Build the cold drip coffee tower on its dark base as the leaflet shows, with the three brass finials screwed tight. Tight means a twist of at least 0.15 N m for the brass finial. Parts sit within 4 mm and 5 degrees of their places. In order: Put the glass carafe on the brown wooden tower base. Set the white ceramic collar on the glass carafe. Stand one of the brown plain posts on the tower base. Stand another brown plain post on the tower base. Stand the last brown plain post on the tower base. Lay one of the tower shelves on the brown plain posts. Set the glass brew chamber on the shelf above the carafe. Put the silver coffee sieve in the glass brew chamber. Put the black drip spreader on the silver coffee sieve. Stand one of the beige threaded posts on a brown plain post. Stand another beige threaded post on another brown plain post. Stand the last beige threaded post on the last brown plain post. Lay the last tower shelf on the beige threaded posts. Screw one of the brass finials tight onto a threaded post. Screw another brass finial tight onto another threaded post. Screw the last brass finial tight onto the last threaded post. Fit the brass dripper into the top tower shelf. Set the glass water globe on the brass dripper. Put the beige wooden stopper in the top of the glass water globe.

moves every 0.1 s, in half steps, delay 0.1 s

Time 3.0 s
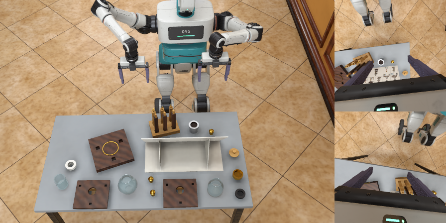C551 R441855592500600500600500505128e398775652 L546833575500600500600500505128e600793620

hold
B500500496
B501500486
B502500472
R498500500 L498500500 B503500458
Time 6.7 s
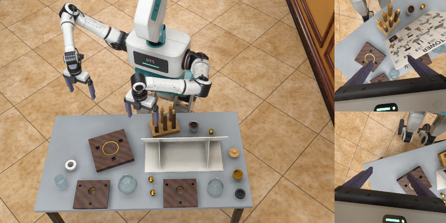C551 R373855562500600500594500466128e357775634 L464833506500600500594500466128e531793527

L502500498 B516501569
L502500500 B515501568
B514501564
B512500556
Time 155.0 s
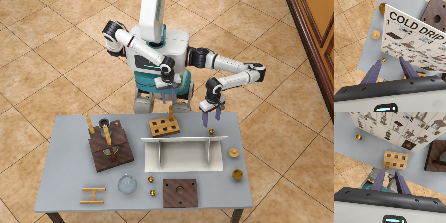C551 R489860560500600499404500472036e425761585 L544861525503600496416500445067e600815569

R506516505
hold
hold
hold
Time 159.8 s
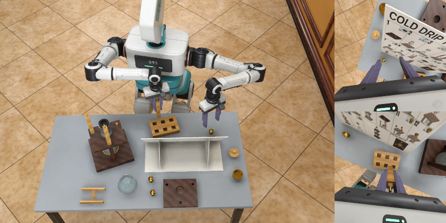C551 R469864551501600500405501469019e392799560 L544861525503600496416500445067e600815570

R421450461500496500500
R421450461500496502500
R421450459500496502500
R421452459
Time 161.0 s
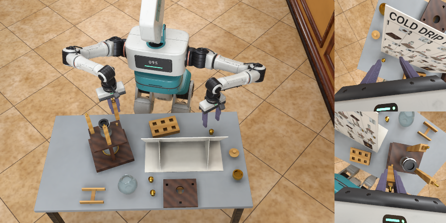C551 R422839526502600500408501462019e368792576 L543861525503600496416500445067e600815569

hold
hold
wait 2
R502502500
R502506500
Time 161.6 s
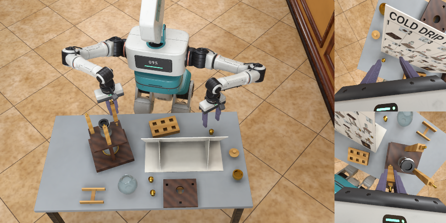C551 R420841526501600500408501462019e368793576 L544861525503600496416500445067e600815569

R502506500
R500506500
R500508502
R500510502
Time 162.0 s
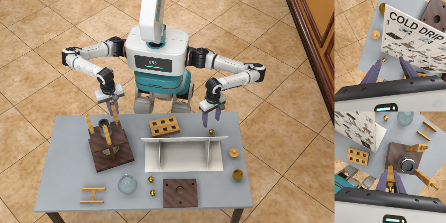C551 R421842526501600500408501462019e367793576 L544861525503600496416500445067e600815569

R500510500
R500512498
R500512500
R500510500
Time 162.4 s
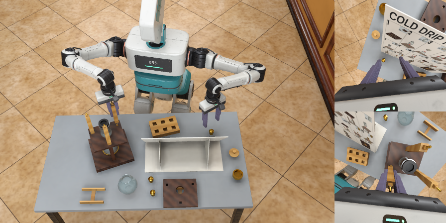C551 R421845526501600500408501462019e367794576 L544861525503600496416500445067e600815569

R500510500
R500510500
R500510500
R500510500
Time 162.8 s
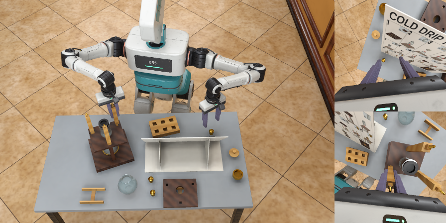C551 R421847526501600500408501462019e366796576 L544861525503600496416500445067e600815569

R500510500
R500512500
R500510500
R500510500
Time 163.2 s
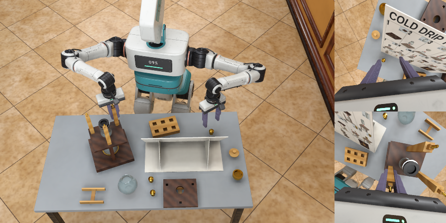C551 R421849526501600500408501462019e366796576 L543861525503600496416500445067e600815569

R500510500
R500508500
hold
hold
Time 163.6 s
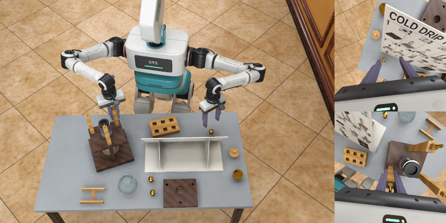C551 R421851525501600500408501462019e366797576 L544861525503600496416500445067e600815569

R500502502500500500514
R500502502500500500513
R500502500
hold
hold
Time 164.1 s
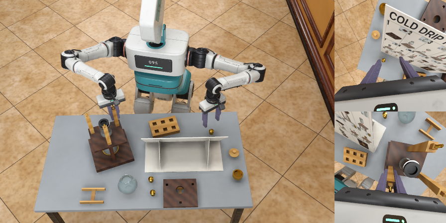C551 R421851526501600499408501462019e365797576 L544861525503600496416500445067e600815569

hold
hold
hold
R500500500
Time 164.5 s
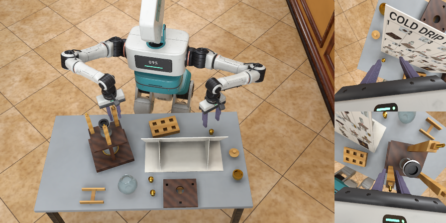C551 R421851526501600500408501462032e365797576 L544861525503600496416500445067e600815569

hold
hold
R500488500
R500472500
R500448500
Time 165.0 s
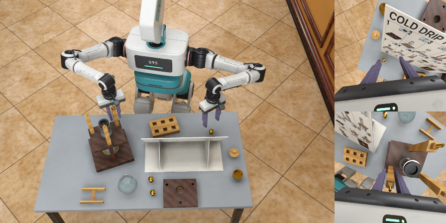C551 R421849526501600500408501462032e366796576 L543861525503600496416500445067e600815569

R500424500
R500410500e527444510
R502408500e534426521
R501416506e536426527
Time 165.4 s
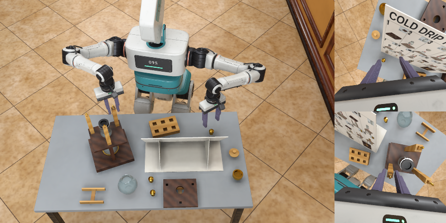C551 R421832526501600500408501462032e371785579 L543861525503600496416500445067e600815569

R503430514e528442529
R505446535e508462529
R507464559e489472535
R511480579e479470552
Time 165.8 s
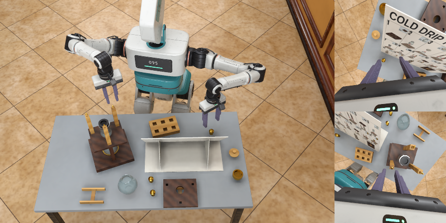C551 R422818531501600500408501462032e373775586 L544861525503600496416500445067e600815569

R514494592e475476556
R514506598502500502500e471488552
R514514598e470496546
R512522587e471502538
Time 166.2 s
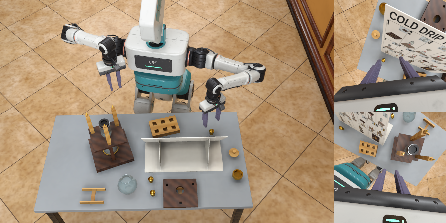C551 R424817552500600499408499462032e367771598 L544861525503600496416500445067e600816570

R512532573e475506530
R508534549
R504530524
R501520510
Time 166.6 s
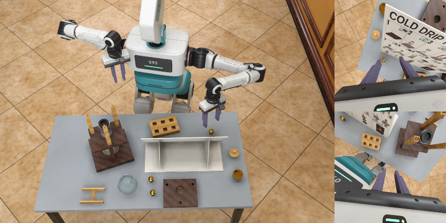C551 R426823565500600499408499462032e363772603 L544861525503600496416500445067e600816570

hold
R500502500
hold
hold
R500496500 L500496500
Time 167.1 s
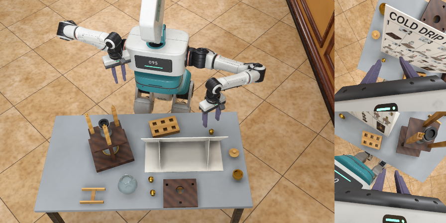C551 R426826566500600500408500462032e362773603 L544861525503600496416500445067e600816569

R500486500e500486500 L500486500e500486500
R500474500e500470500 L500474500e500472500
R500462500e500460500 L500462500e500462500
R500452500e502458500 L500454500e500456500
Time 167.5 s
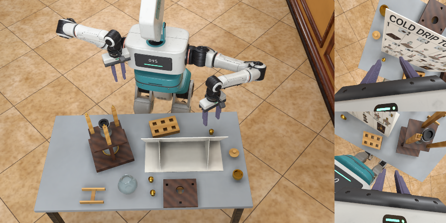C551 R426821566500600500408500462032e362770603 L543856525503600496416500445067e600812569

R500450500e502458500 L500450500e498456498
R500454500e502458500 L500454500e498458498
R500458500e500458500 L500458500e500460500
R500460500e500458500 L500460500e500460500
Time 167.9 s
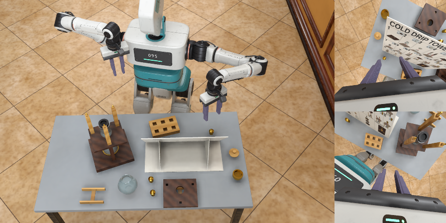C551 R427810566500600500408500462032e363760603 L544845525503600496416500445067e600803569

R500462500e500460500 L500462500e500458500
R500462500e500460500 L500462500e500460500
R500458500e500460500 L500458500e500460500
R500460500e500460500 L500460500e500460500
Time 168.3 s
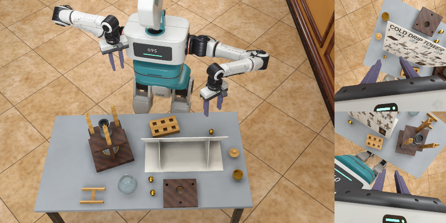C551 R427801566500600500408500462032e363751603 L543836525503600496416500445067e600794569

R500462500e500460500 L500462500e500460500
R500462500e500460500 L500462500e500460500
R500462500e500460500 L500462500e500460500
R500468500e498462500 L500468500e502462502
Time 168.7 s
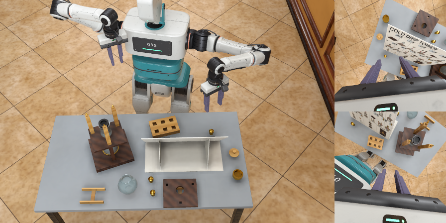C551 R427791566500600500408500462032e363740603 L543826525503600496416500445067e600782569

R500478500e496470500 L500480500e502470502
L500492500
L500498500
hold
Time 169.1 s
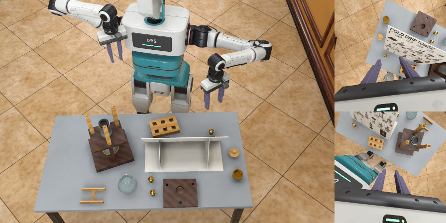C551 R426789566500600500408500462032e362736603 L544824525503600496416500445067e600779570

hold
hold
B500500499
B500500493
B500500482
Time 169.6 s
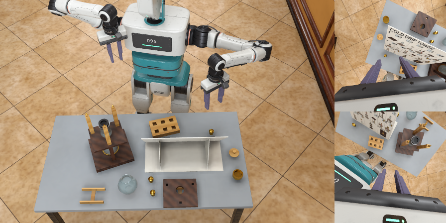C551 R427789567500600500408500462032e362736603 L543824525503600496416500445067e600779569

B500500471
R498500500 B500500460
L498500500 B499500450
B499500441
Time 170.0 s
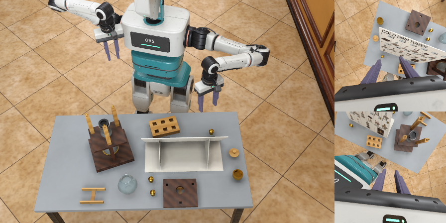C551 R420789572500600500404500472032e360736617 L532824518503600495411500454067e591778554

L498498500 B500500435
R498500502 B500500430
B499500427
B499500425
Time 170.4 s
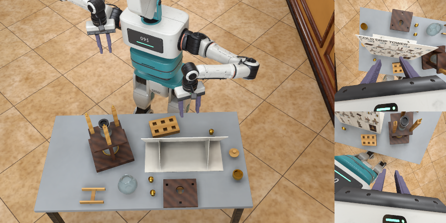C551 R409789585500600500400500492032e359736643 L507824509502600495403500474067e572778531

L500500502 B500500425
B500500428
B499500432
B499500438
